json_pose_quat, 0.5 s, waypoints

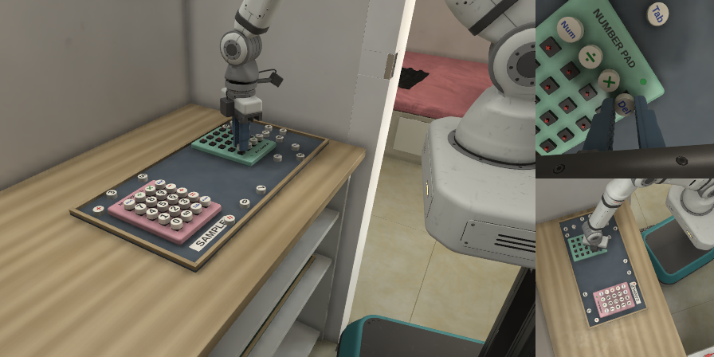R 570 -69 52, -1 0 -100, -75 67 1, 19. Base. Camera 278 765 482, 22 -83 -51, -96 -28 4
{"arm": {"position": [0.570, -0.069, 0.052], "rotation": [0.004, 0.409, -0.913, -0.003], "gripper": 0.019}, "base": [0.000, 0.000, 0.000]}

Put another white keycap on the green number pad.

{"arm": {"position": [0.569, -0.068, 0.047], "rotation": [0.004, 0.409, -0.912, -0.002], "gripper": 0.034}}
